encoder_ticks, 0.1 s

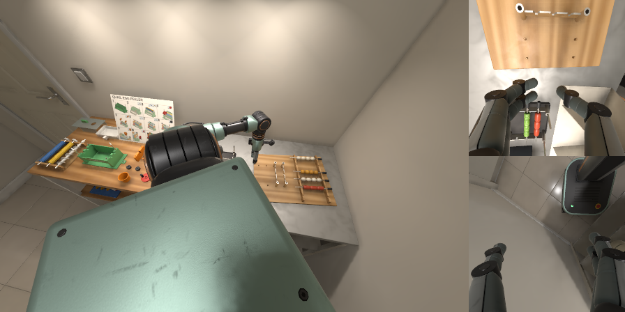R joints -34 6 136 -2 -103 -91, 223 -276 975, -3 -12 -99, -7 99 -12, 126, tips 0 -75 146, 12 74 147, -12 74 147. L joints -4 51 91 57 -90 60, 386 482 984, -6 -11 -99, -51 -85 12, 29, tips 0 24 145, 12 -22 147, -12 -22 146. Torso joints 905. Base. Head 66 52. Camera 81 70 1659, 25 55 -79, 91 -41 0
1658,2119,3594,2030,871,1017,126,0,-75,146,12,74,147,-12,74,147,2002,2632,3089,2701,1019,2730,29,0,24,145,12,-22,147,-12,-22,146,905,0,0,2048,2797,2645

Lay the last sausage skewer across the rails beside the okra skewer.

1658,2120,3594,2032,871,1018,126,0,-75,146,12,74,147,-12,74,147,2079,2506,3111,2539,944,2753,29,0,24,145,12,-22,147,-12,-23,146,905,0,0,2048,2795,2645
